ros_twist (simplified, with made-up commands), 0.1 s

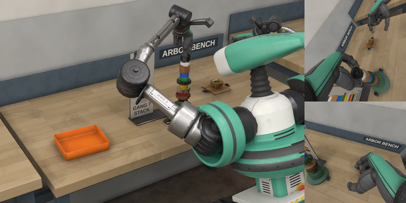R 540 -236 221, 0 50 -87, 100 0 0, 32, tips 15 15 124, 15 79 125, 6 44 74, -10 40 66, -22 39 60. L 549 -3 277, 0 0 -100, -71 70 0, 30, tips 14 -23 125, 24 -67 126, 6 -69 125, -10 -41 58, -21 -41 53. Base. Camera -770 1017 957, 74 -49 -47, -54 -84 2

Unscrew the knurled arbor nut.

right_twist: {linear: {x: 0.000, y: 0.000, z: 0.000}, angular: {x: 0.00, y: 0.00, z: 0.00}}
right_gripper: {position: 0.032}
right_thumb: {thumb_x: 0.000, thumb_y: 0.000, thumb_z: 0.000}
right_index: {index_x: 0.000, index_y: 0.000, index_z: 0.000}
right_middle: {middle_x: 0.000, middle_y: 0.000, middle_z: 0.000}
right_ring: {ring_x: 0.000, ring_y: 0.000, ring_z: 0.000}
right_little: {little_x: 0.000, little_y: 0.000, little_z: 0.000}
left_twist: {linear: {x: 0.000, y: 0.000, z: 0.000}, angular: {x: -0.01, y: 0.00, z: 2.05}}
left_gripper: {position: 0.016}
left_thumb: {thumb_x: 0.000, thumb_y: 0.000, thumb_z: 0.000}
left_index: {index_x: -0.004, index_y: 0.009, index_z: 0.002}
left_middle: {middle_x: 0.000, middle_y: 0.000, middle_z: 0.000}
left_ring: {ring_x: 0.000, ring_y: 0.000, ring_z: 0.000}
left_little: {little_x: 0.000, little_y: 0.000, little_z: 0.000}
cmd_vel: {linear: {x: 0.000, y: 0.000}, angular: {z: 0.00}}
